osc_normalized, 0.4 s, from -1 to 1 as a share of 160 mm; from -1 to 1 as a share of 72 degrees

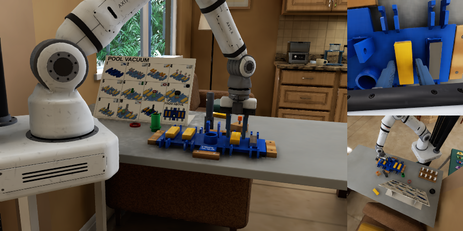R 598 -8 866, 0 0 -100, 72 -69 -1, 39. Base. Camera -60 -752 1169, 48 84 -24, 87 -49 2

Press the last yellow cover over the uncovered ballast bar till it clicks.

[0.113, 0.205, 0.400, 0.026, -0.032, -0.033, -0.61, 0.000, 0.000, 0.000]
